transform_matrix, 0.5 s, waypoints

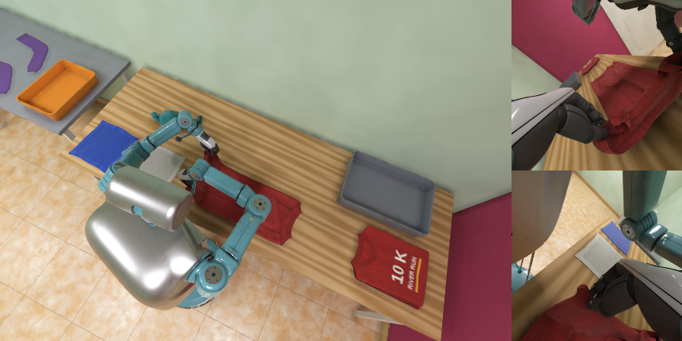R 280 160 146, 4 -14 -99, -26 95 -15, 2, tips 15 35 125, 21 52 126, 3 52 125. L 472 213 146, 4 -15 -99, -27 95 -15, 0, tips 15 -37 125, 22 -51 126, 4 -52 126. Base. Camera 73 -322 1296, 37 24 -90, 66 -74 8
right matrix: -0.964 -0.263 0.039 0.280 -0.266 0.953 -0.144 0.160 0.000 -0.149 -0.989 0.146; gripper: 0.002; thumb: 0.015 0.035 0.125; index: 0.021 0.052 0.126; middle: 0.003 0.052 0.125
left matrix: -0.963 -0.266 0.037 0.472 -0.269 0.952 -0.145 0.213 0.003 -0.150 -0.989 0.146; gripper: 0.000; thumb: 0.015 -0.037 0.125; index: 0.022 -0.051 0.126; middle: 0.004 -0.052 0.126
base: 0.000 0.000 0.000

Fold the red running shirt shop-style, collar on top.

right matrix: -0.962 -0.269 0.042 0.291 -0.272 0.952 -0.140 0.121 -0.002 -0.146 -0.989 0.194; gripper: 0.000; thumb: 0.019 0.066 0.111; index: 0.019 0.031 0.116; middle: 0.005 0.042 0.120
left matrix: -0.963 -0.266 0.037 0.483 -0.268 0.954 -0.137 0.173 0.001 -0.141 -0.990 0.194; gripper: 0.001; thumb: 0.019 -0.070 0.110; index: 0.019 -0.032 0.117; middle: 0.005 -0.042 0.120
